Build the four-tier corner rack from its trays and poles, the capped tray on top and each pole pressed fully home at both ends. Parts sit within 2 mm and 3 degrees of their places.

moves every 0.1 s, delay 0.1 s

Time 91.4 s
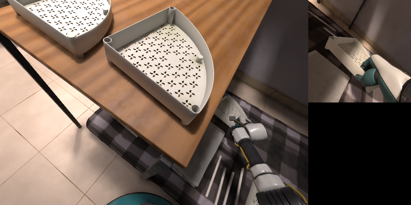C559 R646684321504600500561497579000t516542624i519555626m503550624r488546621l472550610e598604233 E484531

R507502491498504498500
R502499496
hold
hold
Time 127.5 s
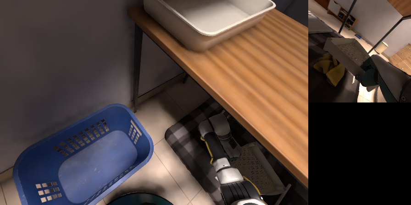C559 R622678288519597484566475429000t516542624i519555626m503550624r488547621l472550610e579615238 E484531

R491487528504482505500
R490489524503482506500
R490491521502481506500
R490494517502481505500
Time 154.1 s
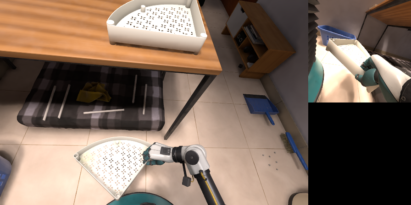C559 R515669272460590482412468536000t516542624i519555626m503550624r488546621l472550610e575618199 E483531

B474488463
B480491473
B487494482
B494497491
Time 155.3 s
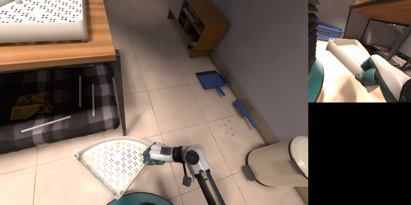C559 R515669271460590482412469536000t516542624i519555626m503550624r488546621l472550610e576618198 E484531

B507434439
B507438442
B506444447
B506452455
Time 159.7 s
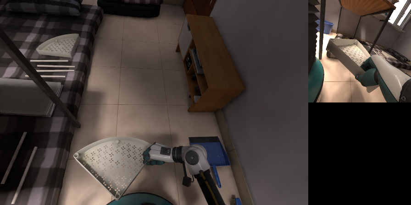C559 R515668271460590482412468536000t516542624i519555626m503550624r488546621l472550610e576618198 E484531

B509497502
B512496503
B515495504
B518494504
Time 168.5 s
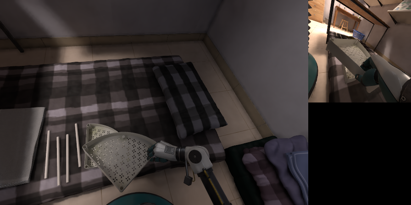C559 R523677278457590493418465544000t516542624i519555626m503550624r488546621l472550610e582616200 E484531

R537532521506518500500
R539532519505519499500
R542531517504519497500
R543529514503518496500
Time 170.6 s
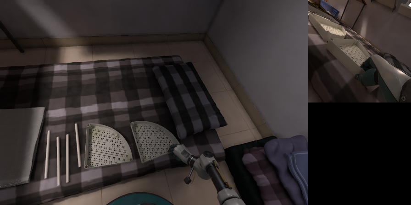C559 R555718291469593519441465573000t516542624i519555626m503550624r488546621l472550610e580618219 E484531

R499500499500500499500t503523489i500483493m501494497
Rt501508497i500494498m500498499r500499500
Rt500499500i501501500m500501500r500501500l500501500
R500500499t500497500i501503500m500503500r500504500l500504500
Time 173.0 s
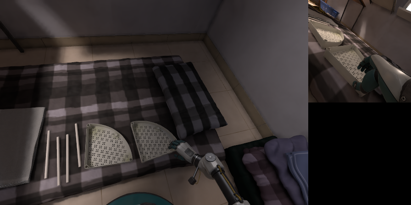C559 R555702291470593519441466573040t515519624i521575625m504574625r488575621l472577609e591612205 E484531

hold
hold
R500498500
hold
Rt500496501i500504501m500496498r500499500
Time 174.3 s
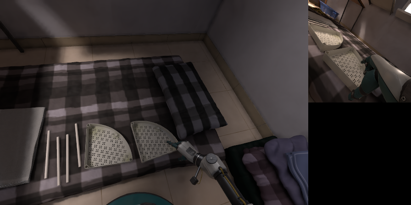C559 R555699291470593519441466573071t515488623i515606624m506544574r490540567l479538562e591611204 E484531

hold
hold
Rl500501499
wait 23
R504494492499501501500t500515501i500489501
R509489482497502502500t500517499i500489502
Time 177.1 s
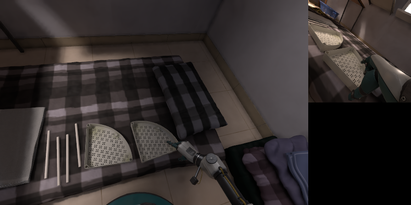C559 R556699290470593519442466574065t515492624i515602625m506544574r490540566l479539560e592610203 E484531

R514489469494502503500t500515495i500487499
R516493460491503504500t501511488i500488490
R519500453487504504500t501510485i500487485
R520506451484505505500t501512488i501489485
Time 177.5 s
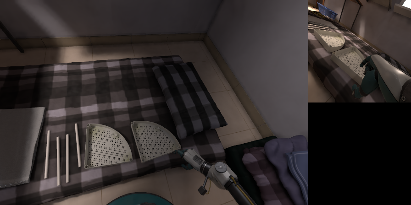C559 R562697274465593509447473580035t516512613i515582616m506544574r490540566l479539560e602601197 E484531

R522511451483506505500t501513494i501490492
R523515452482508504500i502490497
R524516454483508503500t501503500i501495500
R525517454483509503500t500499500i501496500
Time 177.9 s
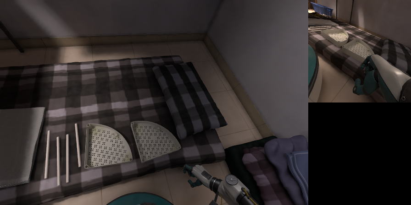C559 R571703254459591490457491590017t517524607i517570608m506544574r490540566l479539560e605596193 E484531

R526517454483509502500t500499500i500498500
R525517454483510502500t500502500
R524516453484511502500t500502499i500497499m500500499r500500499l500500499
R524515452484512501500t500502500i500499500m500500501
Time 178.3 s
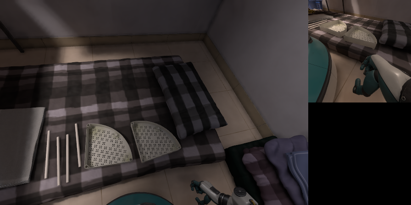C559 R581710234453585475471511595015t517525607i517568608m506544574r490540566l479539560e605595190 E484531

R522514453485511501500m500500501
R521513452485512501500i500501500
R519512452485512500500r500500501
R517511450485512499500
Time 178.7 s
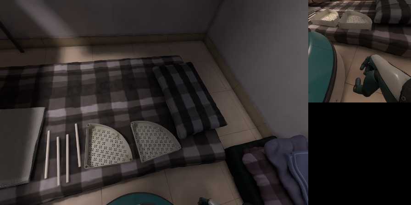C559 R589716213447578466487532594014t517526607i517568608m506544575r490540566l478539559e602597188 E484531

R514510449485512499500
R513508448485512499500
R510507448485512499500
R508506446485512498500
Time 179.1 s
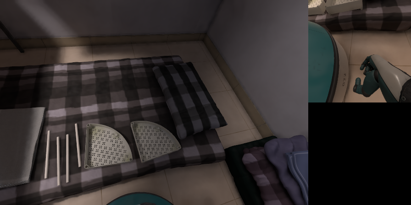C559 R594720192441570460503551586014t517526607i517568607m506544575r490540566l478539559e598599185 E484531

R505504445485512498500
R504502445485511497500
R501501445485511497500
R499499445485511496500
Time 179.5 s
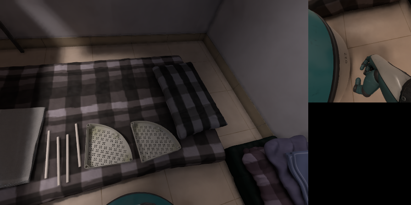C559 R595721169435563457519568571014t517526607i517568607m506544575r490540566l478539559e593603183 E484531

R497498447485509496500
R496497449485508496500
R494496450485507496500e485513505
R492493448485507495500e487507497
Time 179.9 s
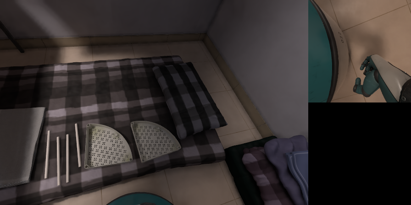C559 R593720147433556452531580551014t517526607i517568607m506544575r490540566l478539559e588606183 E484531

R493492450486506494500e488505494
R493491452486505494500e488503493
R494491456486504494500e491496483
R494490456486502494500e491493479
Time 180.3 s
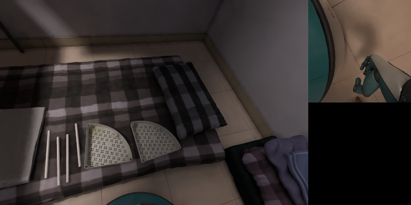C559 R590717127433551447540586532014t517526607i517568607m506544575r490540566l478539559e583607179 E484531

R495489456487501493500e490494481
R496492466490500494500e491496486
R498493476493500496500e494495487
R499496489497500498500e497497493
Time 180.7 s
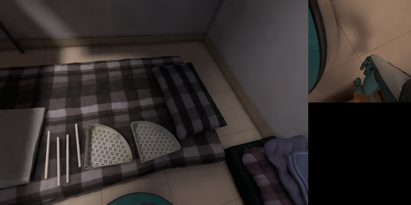C559 R589714112436548440547586518014t517526607i517568607m506544575r490540566l478539559e580604172 E484531

hold
hold
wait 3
R501499501
R501500502
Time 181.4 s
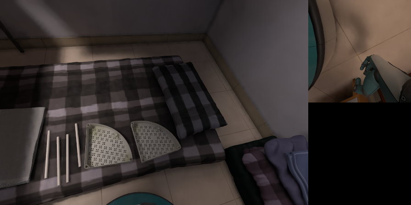C559 R589714111436548440548586517014t517526607i517568607m506544575r490540566l478539559e580604171 E484531

hold
hold
hold
hold
B500502501
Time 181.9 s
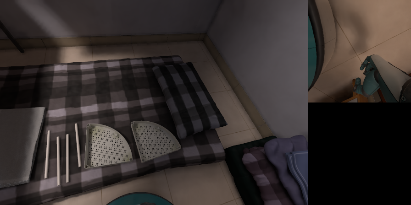C559 R589714112436548440548586518014t517526607i517568607m506544575r490540566l478539559e580605173 E484531

B500508501
B500517500
B499526499
B498534500
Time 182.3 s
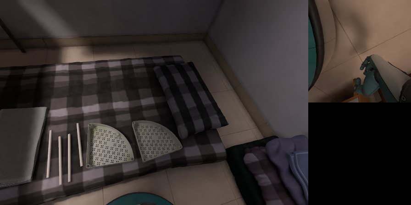C559 R588714111436548440548586517014t517526607i517568607m506544575r490540566l478539559e577605172 E483531

B498541500
B498548500
B497554500
B497560500
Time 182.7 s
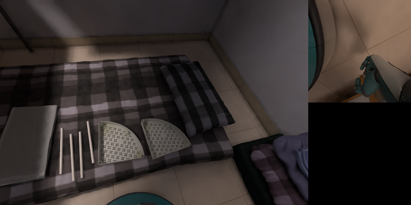C559 R588714111436548440548586517014t517526607i517568607m506544575r490540566l478539559e576605171 E483531

B497564500
B497568500
B496570500
B496573499
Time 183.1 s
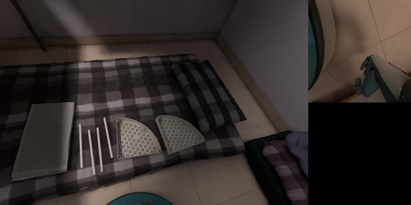C559 R589714111436548440548586517014t517526607i517568607m506544575r490540566l478539559e576605171 E484531

B496574499
B496574500
B496572500
R500498500500500500500 B497570500
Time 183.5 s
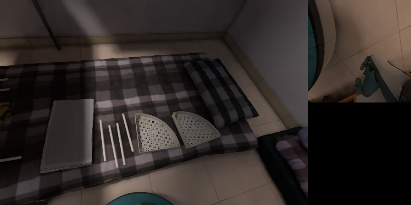C559 R589714112436548440548586518014t517526607i517568607m506544575r490540566l478539559e576605172 E484531

B497568500
R500498500 B497564500
B497558500
B497552500
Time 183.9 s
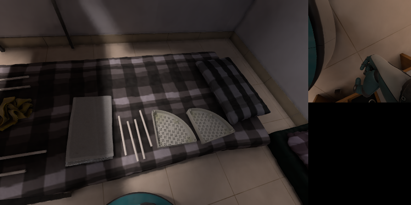C559 R589714112436548440548586518014t517526607i517568607m506544575r490540566l478539559e577605172 E484531

B498546500
B498540500
B498533500
B499525500
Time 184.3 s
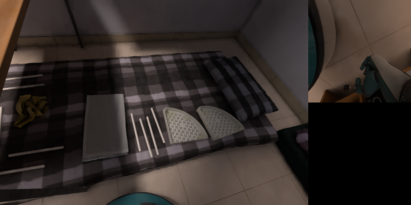C559 R589714112436548440548586517014t517526607i517568607m506544575r490540566l478539559e579605172 E484531

B499517500
B500508500
B500503500
B500504500
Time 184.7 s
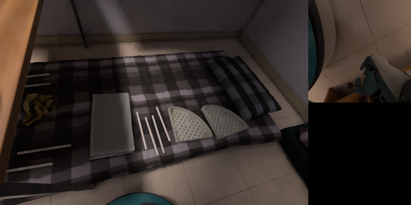C559 R589714112436548440548586518014t517526607i517568607m506544575r490540566l478539559e580605173 E484531

B500509500
B500514500
B500519500
B500524500
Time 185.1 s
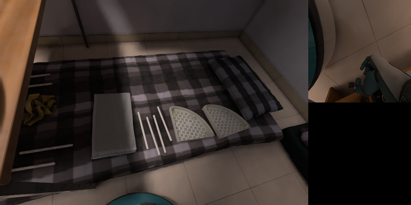C559 R589714111436548440548586517014t517526607i517568607m506544575r490540566l478539559e578605172 E484531

B500528500
B499532500
B499535500
B500540499
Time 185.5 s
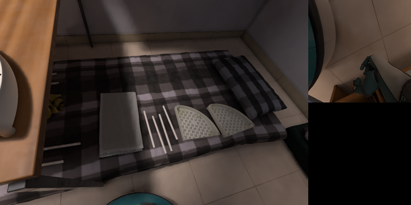C559 R589714111436548440548586517014t517526607i517568607m506544575r490540566l478539559e577605172 E484531

B500544499
B500547500
B500551501
B500554500
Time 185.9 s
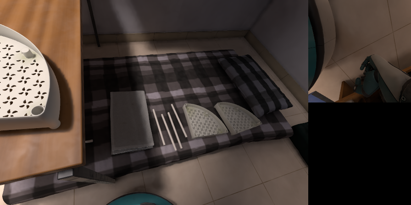C559 R589714112436548440548586517014t517526607i517568607m506544575r490540566l478539559e577605172 E484531

B499558500
B499560500
B500564500
B500566500
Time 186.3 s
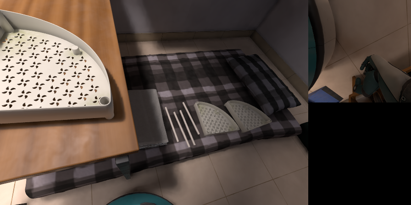C559 R589714112436548440548586518014t517526607i517568607m506544575r490540566l478539559e576605172 E484531

B500569500
B499570500
B499572499
B500574500
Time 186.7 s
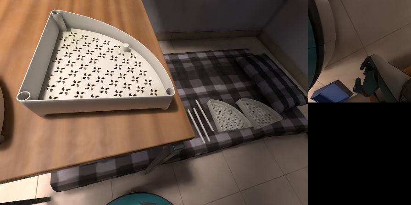C559 R589714111436548440548586517014t517526607i517568607m506544575r490540566l478539559e576605171 E484531

B500575500
B500576500
B499577500
B499578500
